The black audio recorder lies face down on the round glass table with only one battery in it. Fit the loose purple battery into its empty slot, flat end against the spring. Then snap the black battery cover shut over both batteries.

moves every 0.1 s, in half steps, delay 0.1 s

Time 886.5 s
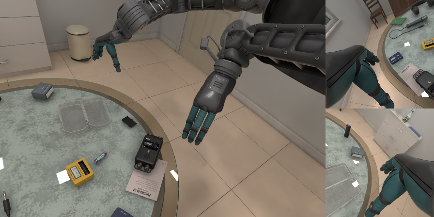C541 R464603413500600501416500555096t515488623i521606624m504606625r487607622e528554480 L538590337499600501548499588096t515512623i521394624m504394625r487393622e585512280

hold
R500496500 L500496500
R500484500e500484500 L500484500e500484500
R500468500e500468500 L500468500e500468500
R498456500e500458500 L498456500e500458500
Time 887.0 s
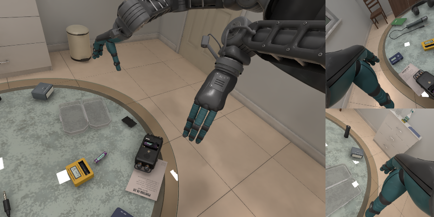C541 R464601413500600501416500555096t515488623i521606624m504606625r487607622e528553480 L539588337499600501548500588096t515512623i521394624m504394625r487393622e585511280

R500448500e500456500 L500448500e502454498
R500450500e500454500 L500450500e502454498
R500454500e500454500 L500454500e500456500
R500456500e500456500 L500458500e500456500
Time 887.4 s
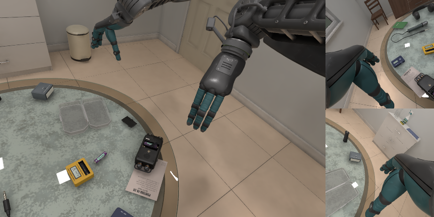C541 R464590413500600501416500555096t515488623i521606624m504606625r487607622e528543480 L538577337499600501548499588096t515512623i521394624m504394625r487393622e586501279

R500458500e500456500 L500458500e500456500
R500458500e500456500 L500458500e500456500
R500456500e500456500 L500456500e500456500
R500462500e500458500 L500462500e500458500
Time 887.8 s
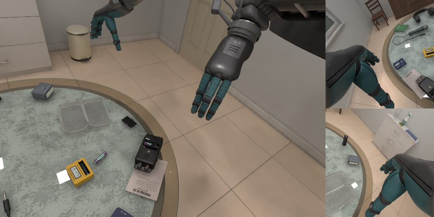C541 R464581413500600501416500555096t515488623i521606624m504606625r487607622e528533480 L538567337499600501548499588096t515512623i521394624m504394625r487393622e585492279

R500474500e502464500 L500474500e498466502
hold
hold
hold
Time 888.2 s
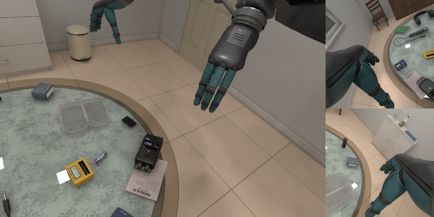C541 R464576413500600501416500555096t515488623i521606624m504606625r487607622e528526480 L538563337499600501548499588096t515512623i521394624m504394625r487393622e585485280

R500496500 L500496500
hold
B500500501
B500500510
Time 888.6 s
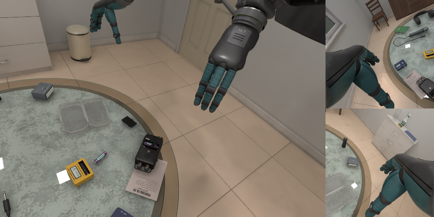C541 R464576413500600501416500555096t515488623i521606624m504606625r487607622e528526480 L538563337499600501548499588096t515512623i521394624m504394625r487393622e585485280

B500500527
B500500545
B500500557
B500500561
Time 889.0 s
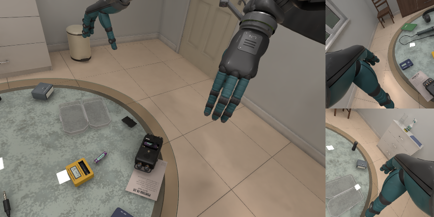C541 R461576398500600501411500546096t515488623i521606624m504606625r487607622e521526473 L543563328499600501540500592096t515512623i521394624m504394625r487393622e593485277

B500500557
B500500547
B500500531
hold
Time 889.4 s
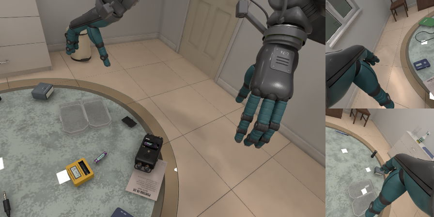C541 R461576371500600501405500532096t515488623i521606624m504606625r487607622e507527454 L552563316499600501525499597096t515512623i521394624m504394625r487393622e610485273

hold
B500500500
Rm500498500
Ri498500500m500481499r500489501
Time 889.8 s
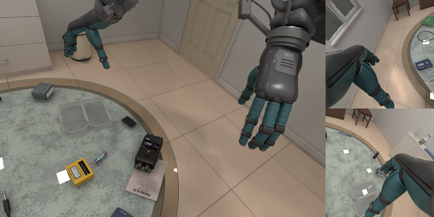C541 R461576370500600501405500531096t515488623i521606624m504606625r487607622e505526451 L553563315499600501523499597096t515512623i521394624m504394625r487393622e613485273

Ri496500500m500456485r500458494
Ri495500500m502445462r502437467
Rm502460457r503450448
Ri498500500m502483470r502479458
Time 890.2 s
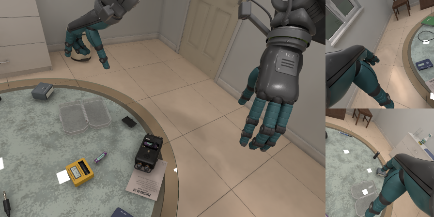C541 R461576370500600500405500531076t515488623i517605624m505552599r488550602e505526451 L553563315499600501523499597096t515512623i521394624m504394625r487393622e613485273

Rr501496480
Rm500499494r500499493
Rt500501500i500499500m500500495r500500495
R502516498498502502500t500512501i500489501
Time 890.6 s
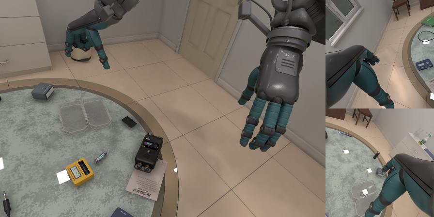C541 R461576369500600501405500531072t515488623i515605624m506543577r490539569e505526451 L553563315499600501523499597096t515512623i521394624m504394625r487393622e613485273

R506542494494504504500t500515501i500487501r500501498
R512566493490508503500t500515501i500485501
R513580491488510505500t500513500i500486500
R515590489486510507500t500514500i500487500
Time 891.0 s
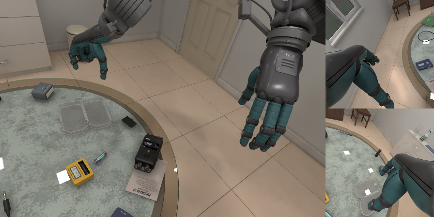C541 R462586368498600495406499535047t515504624i515589625m506544574r490540566e507530451 L553563315499600501523499597096t515512623i521394624m504394625r487393622e613485273

R517596487484510507500t500513500i500488500
R517600489482512507500t500501500i500498500
R517600487482512507500t500509499i500490499m500500498r500500499e529550492
R517600487484512507500t500502500i500496500m501500500r501500500
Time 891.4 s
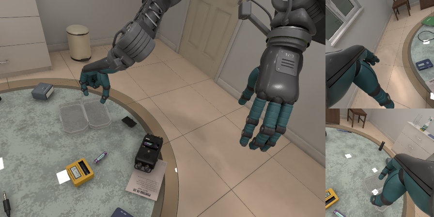C541 R466607365492598483409499542031t515515625i515577625m506544574r490540566e512541450 L553563315499600501523499597096t515512623i521394624m504394625r487393622e613485273

R515598487484512507500t500503500m500500501r500500501
R517598489484510507500t500505499i500495499m500500501r499500500
R517592489485510509500t501517497i502484497m500500497r500500497
R515580491487510509500t500505499i500496499m500500499r500500499e531542478
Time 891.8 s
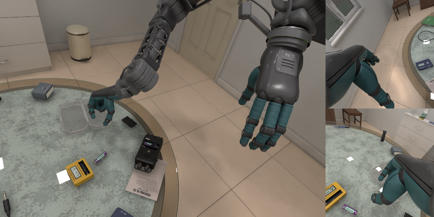C541 R469629362485595473413500549020t515522624i516570625m506543574r490540566e520553446 L553563315499600501523500597096t515512623i521394624m504394625r487393622e613485273

R513570491490508507500t500495501i499507501m500500501r500500501
R508556493492506505500r500500502
R506544494492504503500
R504528496
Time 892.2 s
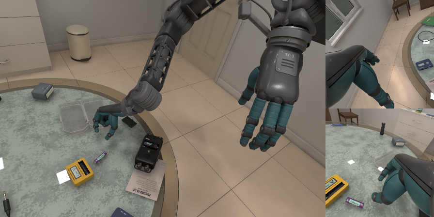C541 R471643360479592467416500554022t515521624i515572625m506543574r490540566e526561442 L553563315499600501523500597096t515512623i521394624m504394625r487393622e613485273

R502510500498502502500
hold
hold
R498500496
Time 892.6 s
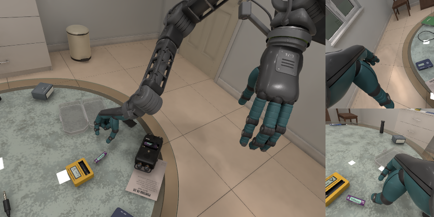C541 R472645360477591466417500555023t515520624i515573625m506543574r490540566e528563441 L553563315499600501523499597096t515512623i521394624m504394625r487393622e613485273

R497504480
R499506458
R498508440
R498510434
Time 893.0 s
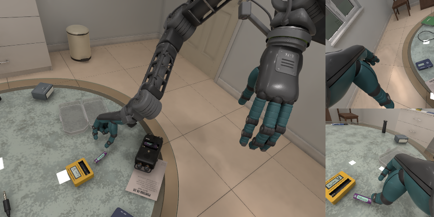C541 R471646353477591466416500555023t515520624i515573625m506543574r490540566e529565436 L553563315499600501523500597096t515512623i521394624m504394625r487393622e613485273

R498516444
R499522460500502500500e501510452
R499526480
R498524494
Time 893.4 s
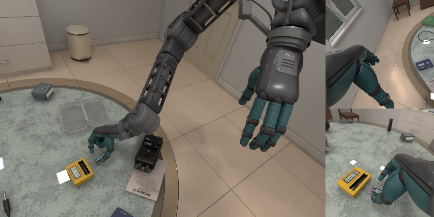C541 R471650343477591466417500556023t515520624i515573625m506543574r490540566e530569424 L553563315499600501523500597096t515512623i521394624m504394625r487393622e613485273

R502518500
hold
hold
hold
hold
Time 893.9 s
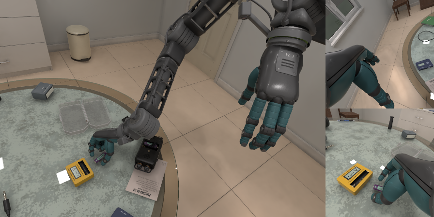C541 R471653342477591466417500556023t515520624i515573625m506543574r490540566e530570422 L553563315499600501523499597096t515512623i521394624m504394625r487393622e613485273

R500504502
R498508500
R500512500
R500512500
R500512500
